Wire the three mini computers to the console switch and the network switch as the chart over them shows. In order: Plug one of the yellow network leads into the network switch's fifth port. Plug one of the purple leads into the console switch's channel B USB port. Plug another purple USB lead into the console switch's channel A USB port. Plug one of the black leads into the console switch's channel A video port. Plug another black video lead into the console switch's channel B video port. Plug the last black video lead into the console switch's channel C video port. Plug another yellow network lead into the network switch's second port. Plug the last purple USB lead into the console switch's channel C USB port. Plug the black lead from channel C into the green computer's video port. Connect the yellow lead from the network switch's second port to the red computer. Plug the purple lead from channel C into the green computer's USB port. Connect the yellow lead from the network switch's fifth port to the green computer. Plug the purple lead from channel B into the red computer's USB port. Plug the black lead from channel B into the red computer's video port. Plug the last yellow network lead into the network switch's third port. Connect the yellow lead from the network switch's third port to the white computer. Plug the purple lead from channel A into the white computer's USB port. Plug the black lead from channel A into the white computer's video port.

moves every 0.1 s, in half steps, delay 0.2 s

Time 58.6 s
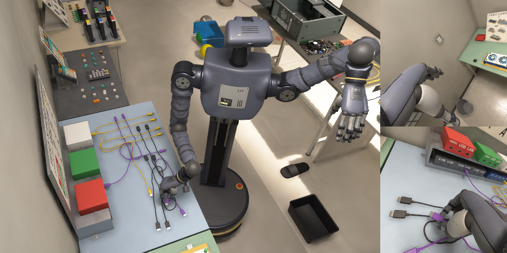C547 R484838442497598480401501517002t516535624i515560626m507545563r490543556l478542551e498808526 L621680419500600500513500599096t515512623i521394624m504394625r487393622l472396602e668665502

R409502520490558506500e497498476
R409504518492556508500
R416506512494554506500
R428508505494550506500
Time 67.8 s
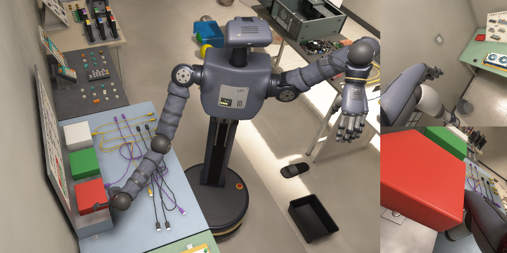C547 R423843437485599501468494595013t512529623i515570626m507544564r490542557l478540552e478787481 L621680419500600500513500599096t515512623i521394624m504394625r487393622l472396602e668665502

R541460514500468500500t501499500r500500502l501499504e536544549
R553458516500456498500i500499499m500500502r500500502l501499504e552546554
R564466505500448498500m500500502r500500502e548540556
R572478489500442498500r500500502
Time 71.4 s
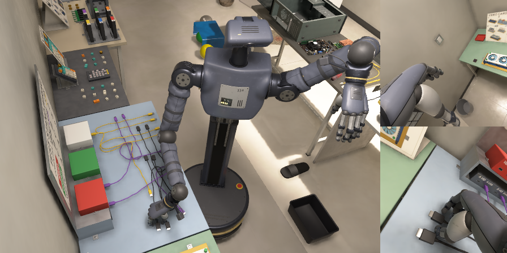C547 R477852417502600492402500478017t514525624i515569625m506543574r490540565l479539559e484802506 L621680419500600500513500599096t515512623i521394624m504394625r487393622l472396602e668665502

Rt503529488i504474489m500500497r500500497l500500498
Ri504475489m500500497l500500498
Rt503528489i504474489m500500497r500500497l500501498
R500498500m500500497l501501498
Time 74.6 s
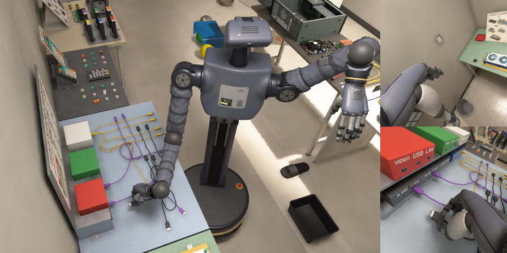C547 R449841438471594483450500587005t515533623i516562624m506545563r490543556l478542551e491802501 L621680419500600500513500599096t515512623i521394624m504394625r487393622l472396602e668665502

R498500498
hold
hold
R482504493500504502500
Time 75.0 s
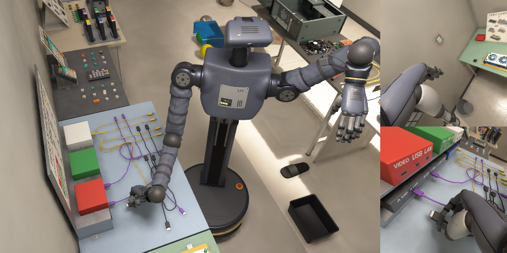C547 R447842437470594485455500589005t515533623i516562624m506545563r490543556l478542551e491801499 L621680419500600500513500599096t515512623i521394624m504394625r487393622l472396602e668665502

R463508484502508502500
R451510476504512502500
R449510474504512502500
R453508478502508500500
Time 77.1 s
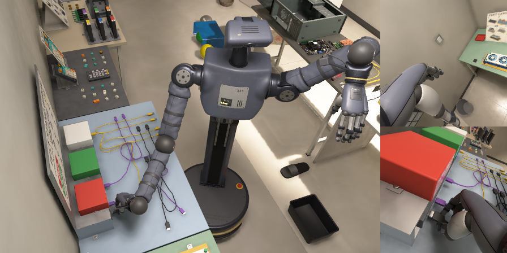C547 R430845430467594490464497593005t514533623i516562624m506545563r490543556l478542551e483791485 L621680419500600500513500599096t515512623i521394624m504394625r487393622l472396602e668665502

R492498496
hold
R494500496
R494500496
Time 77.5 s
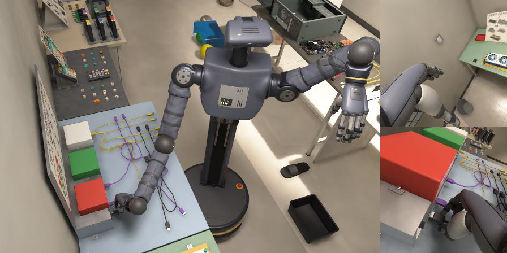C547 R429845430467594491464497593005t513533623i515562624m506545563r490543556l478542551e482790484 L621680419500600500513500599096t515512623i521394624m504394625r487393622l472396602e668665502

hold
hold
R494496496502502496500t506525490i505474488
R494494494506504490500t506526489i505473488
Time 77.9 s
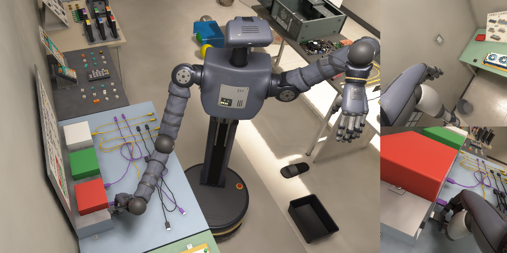C547 R429845430468594491464497593005t513533623i515562624m506545563r490543556l478542551e482790484 L621680419500600500513500599096t515512623i521394624m504394625r487393622l472396602e668665502

R494494492505504486500t507529488i506470486
R494492492505504484500t506529488
R492492492505504484500
R490494492505502488500
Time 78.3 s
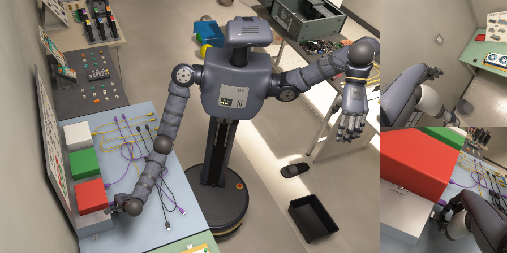C547 R429844429477597496467496594005t513534623i515562624m506545563r490543556l478542551e480786479 L621680419500600500513500599096t515512623i521394624m504394625r487393622l472396602e668665502

R490494492504502492500
R490496492502500494500
R488498491
R486498489
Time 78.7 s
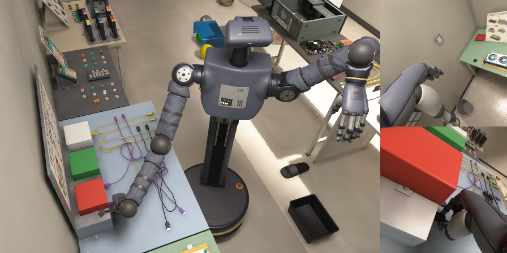C547 R429843429484599500468495595004t512535623i515563625m507545563r490543556l478542551e478782475 L621680419500600500513500599096t515512623i521394624m504394625r487393622l472396602e668665502

R483498487t508527488
R481498487
R481498485
R479498485t506528487i506469486
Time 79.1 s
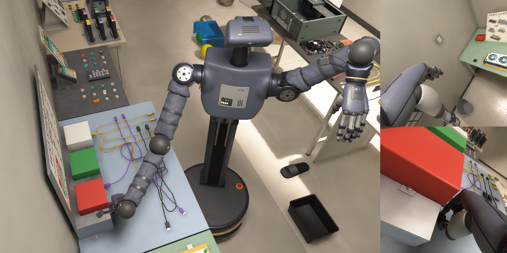C547 R428843428485599500468495595004t512535623i515564625m507545563r490543556l478542551e477779474 L622680420500600500513500599096t515512623i521394624m504394625r487393622l472396602e668665502

hold
R486500489
R488500489
hold
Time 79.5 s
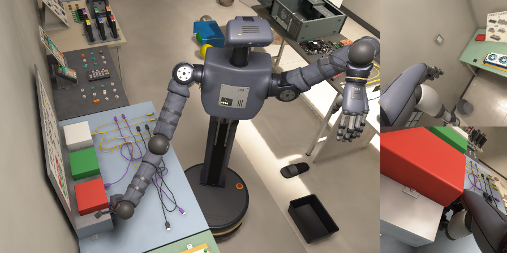C547 R427843428485599500468495595003t511536622i515564625m507545563r490543556l478542551e476777472 L622680420500600500513500599096t515512623i521394624m504394625r487393622l472396602e668665502

Rt506520492i505475491
R492500494498500502500t502507498i501491498
R496500500500500500500t500499500i499500500
R498500500t500498500i497502499
R500500500t501497500i499503500
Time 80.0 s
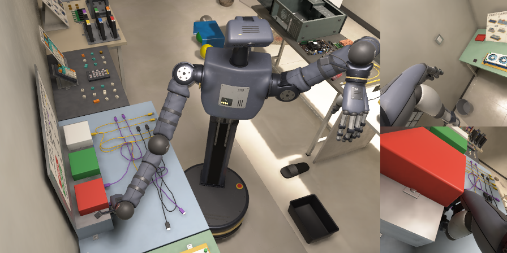C547 R427843428484599500469495595004t510536622i517565626m506545563r490543556l478542551e476778473 L621680419500600500513500599096t515512623i521394624m504394625r487393622l472396602e668665502

R502500502t501496500i500503500
R504498502i500503500
R506492502t501495501i500501500m500499504r500499502l500499502
R508486504t503495501i500499500m500500506r500498506l500499503
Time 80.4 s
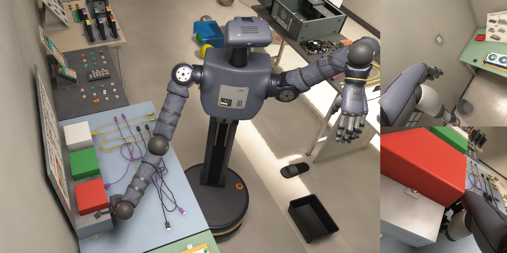C547 R427843428485599500469495595010t511532622i515569626m506545563r490543556l478542551e476779473 L621680419500600500513500599096t515512623i521394624m504394625r487393622l472396602e668665502

R516474507500492502500t503495501m500500506r500499505l501497504
R526464511500482502500t503497501m500499506r500499503l501499505
R541458516500468500500m500499505r500498503e534560555
R547454520500456500500t501499501r500498503l500500503e553562560
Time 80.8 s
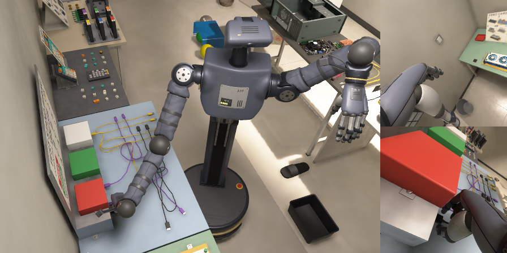C547 R429840428484599500466495594015t513527623i515569626m507544568r490541560l478540554e478783476 L621680419500600500513500599096t515512623i521394624m504394625r487393622l472396602e668665502

R539454526500446500500m500500502r500499503e543558570
R529456529500440500500r500500502l500500502e513548580
R519460527500436500500
R509462526500436500500r500501501
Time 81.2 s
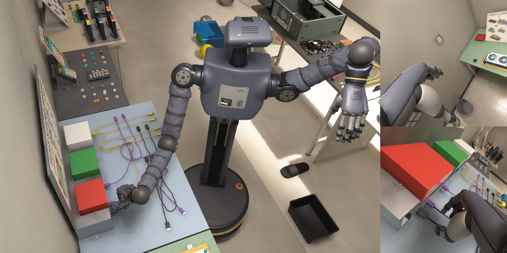C547 R437830432485599494440496580016t515525624i515569626m507543573r490539564l478539558e487795490 L621680419500600500513500599096t515512623i521394624m504394625r487393622l472396602e668665502

R505462526500436500500r500501501
R507464526500438500500
R509464526498438500500e459508580
R507464524498436500500
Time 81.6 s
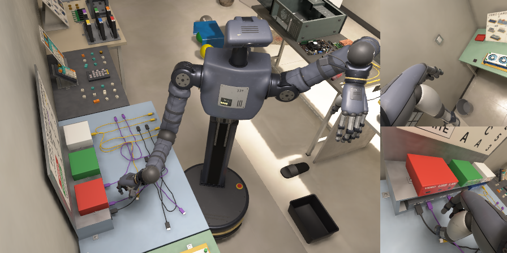C547 R441820438491599487407496537016t515525625i515569626m507543574r490540566l478539560e481803512 L621680419500600500513500599096t515512623i521394624m504394625r487393622l472396602e668665502

R505462524498436498500
R505464524500438498500
R507464524500438498500
R507464524500438498500e451476568
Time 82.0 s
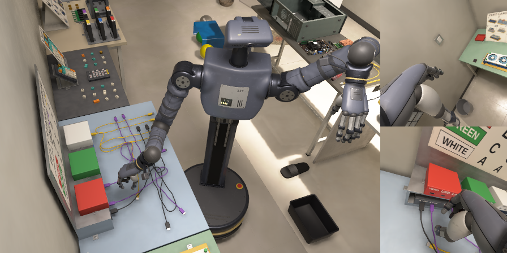C547 R443813443497599484400496496016t515525625i515569626m507543574r490540566l478539560e474803524 L621680419500600500513500599096t515512623i521394624m504394625r487393622l472396602e668665502

R507462524498438498500e447470566
R507462524498436498500e451468560
R507464524500436496500
R505464522500438496500
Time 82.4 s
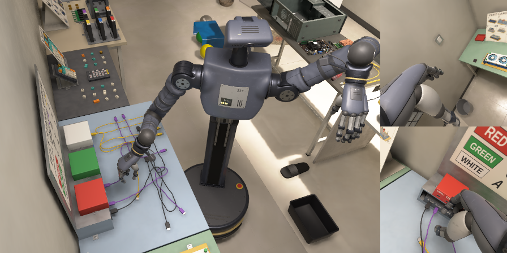C547 R445804449506599484416497446016t515525625i515569626m507543574r490540566l478539560e462796542 L621680419500600500513500599096t515512623i521394624m504394625r487393622l472396602e668665502

R505462522500438498500
R507462522500436498500
R509462522502436496500
R509464522502438496500
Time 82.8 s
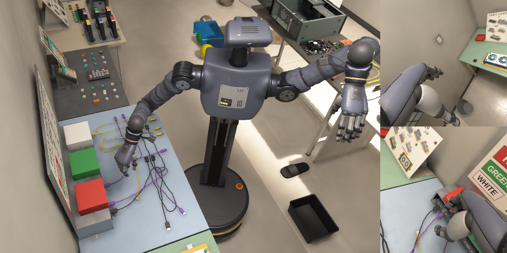C547 R447796454514599490450498414016t515525625i515569626m507543574r490540566l478539560e452788551 L621680419500600500513500599096t515512623i521394624m504394625r487393622l472396602e668665502

R507464522500438498500
R507464522500438498500
R507468520502444498500
R507472516502454498500
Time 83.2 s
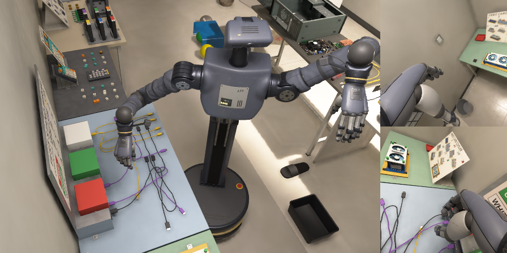C547 R448788459518598498495499400016t515525625i515569626m507543574r490540566l478539560e444780552 L621680419500600500513500599096t515512623i521394624m504394625r487393622l472396602e668665502

R507480512502464498500
R504484510502472498500
R502490506502484498500
hold
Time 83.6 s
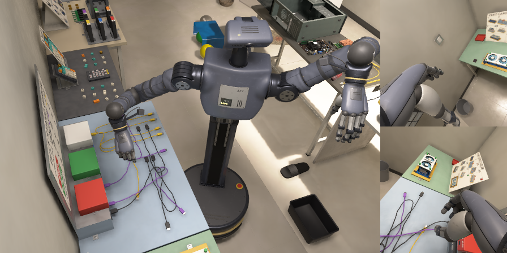C547 R450783462518598504524500403016t515525625i515569626m507543574r490540566l478539560e440776550 L621680419500600500513500599096t515512623i521394624m504394625r487393622l472396602e668665502

R500502500500500500500
hold
hold
Li499500500m500507500r500502500
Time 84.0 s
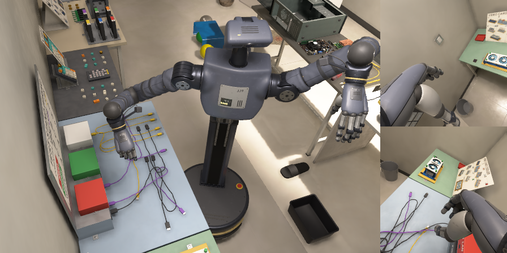C547 R450782463519598506531500405016t515525625i515569626m507543574r490540566l478539560e439775549 L621680419500600500513500599096t515512623i521394624m504394625r487393622l472396602e668665502

Li497500500m500533494r500520501l501508504
Li495500500m501555473r501552487l503537506
Li495500500m502551457r502562458l507561486
Lm502528461r502542447l506554460
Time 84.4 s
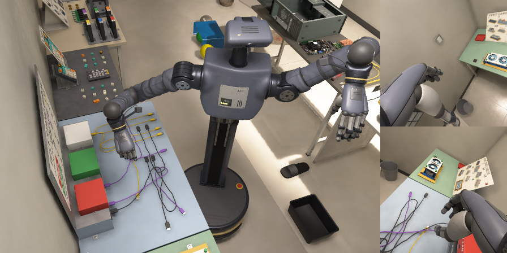C547 R450782463519598506531500405016t515525625i515569626m507543574r490540566l478539560e439775549 L621680419500600500513500599085t515512623i518395624m504428618r488418621l473408608e668665502

Lm501509478r502515460l505527456
Lm500503491r501502486l501504474
Lm500501494r500500498l500500491
Lm500500496r500500498
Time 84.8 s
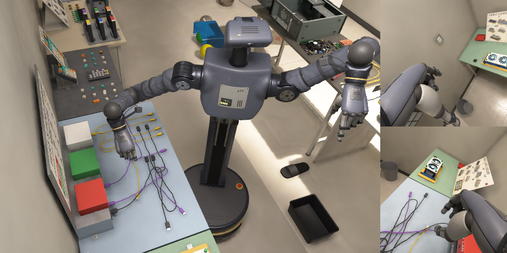C547 R450782463519598506531500405016t515525625i515569626m507543574r490540566l478539560e439775549 L621680419500600500513500599071t515512623i515395624m506457578r490460569l479462565e668665502

Lr500500498l500500498
Lr500500498l500500498
Lr500500498
Ll500500498
B500500496
B500500491
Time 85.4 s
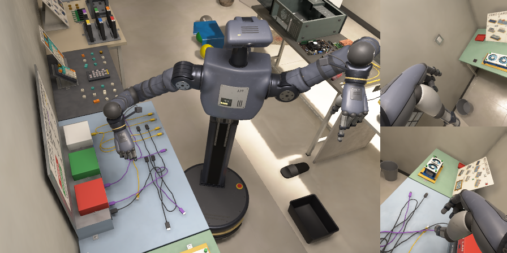C547 R450782463519598506531500405016t515525625i515569626m507543574r490540566l478539560e439775549 L621680419500600500513500599071t515512623i515395624m506457574r490460566l479462561e668665502

B500500484
B500500478
B500500473
L498500500 B500500468
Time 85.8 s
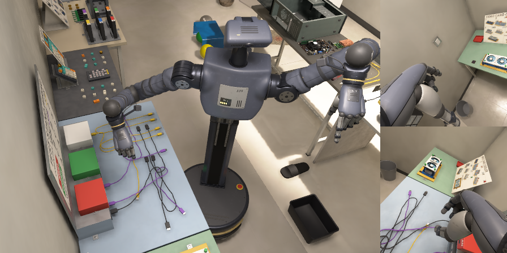C547 R447782467519598505527500404016t515525625i515569626m507543574r490540566l478539560e439775555 L616680417500600500517500599071t515512623i515395624m506457574r490460566l478461560e666665497

L498500500 B500500462
R500498502 B500500457
B500500453
R498500502 B500500448
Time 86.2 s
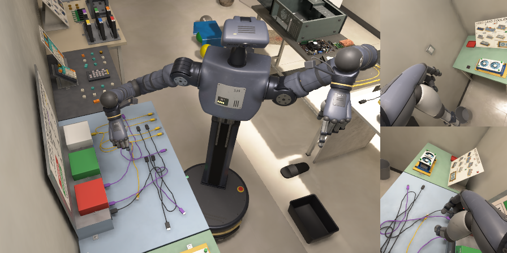C547 R440782481519598503516500401016t515525625i515569626m507543574r490540566l478539560e442775568 L601680411500600500528500596071t515512623i515395624m506457574r490460566l478461560e661665486

L498498500 B500500443
B500500439
B500500436
B500500432
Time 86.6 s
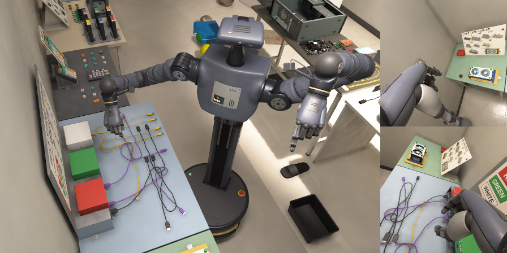C547 R432782499520598501502500400016t515525625i515569626m507543574r490540566l478539560e446775582 L582680407500600500541500591071t515512623i515395624m506457574r490460566l478461560e653665474

B500500428
B500500425
R500500502 B500500423
B500500421
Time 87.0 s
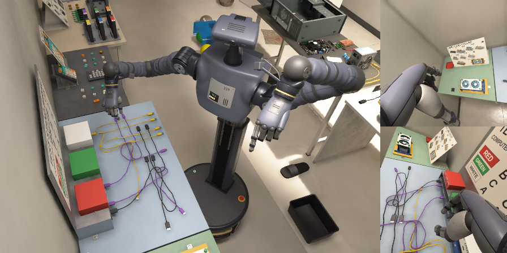C547 R426782530519598496478500402016t515525625i515569626m507543574r490540566l478539560e461775610 L550680405500600500562500579071t515512623i515395624m506457574r490460566l478461560e633664452

B500500418
L500500502 B500500416
B500500415
B500500414
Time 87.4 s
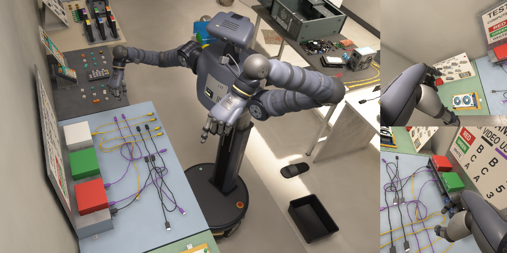C547 R427782560518598492458500409016t515525625i515569626m507543574r490540566l478539560e475775627 L521680411500600500577500564071t515512623i515395624m506457574r490460566l478461560e616664441

L500500500 B500500414
B500500413
B500500413
B500500414
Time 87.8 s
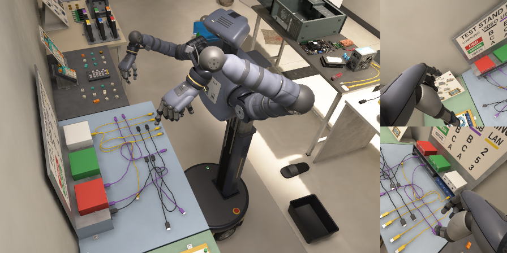C547 R438782597515598487433500425016t515525625i515569626m507543574r490540566l478539560e507775650 L485680428500600500592500539071t515512623i515395624m506457574r490460566l478461560e581664428

B500500416
B500500417
B500500418
B500500420
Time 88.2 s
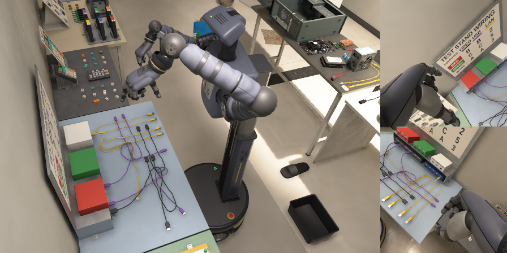C547 R453782623512598484418500442016t515525625i515569626m507543574r490540566l478539560e529775658 L462680447500600500599500517071t515512623i515395624m506457574r490460566l478461560e559664426

B500500423
B500500426
B500499429
B500499432
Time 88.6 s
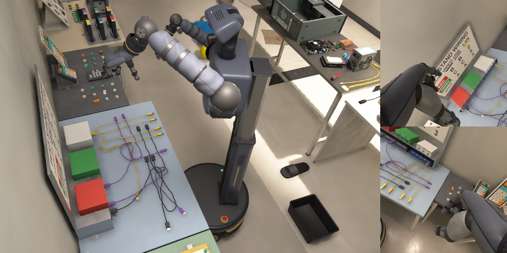C547 R479782649507598481406500466016t515525625i515569626m507543574r490540566l478539560e565775662 L441680477500600500600500491071t515512623i515395624m506457574r490460566l478461560e525664432

B500499436
B499499440
B499499444
R500500498 L502500498 B500499449
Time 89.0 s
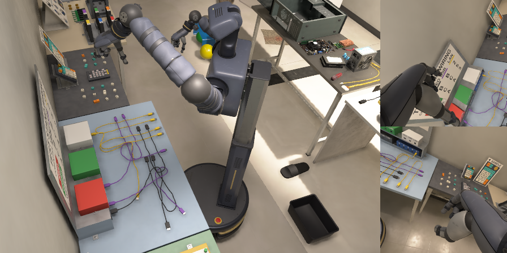C547 R501782662503598480401500485016t515525625i515569626m507543574r490540566l478539560e589775659 L431680501500600500596500471071t515512623i515395624m506457574r490460566l478461560e505664441

B500499454
B500499459
L500500498 B500499464
B500499469
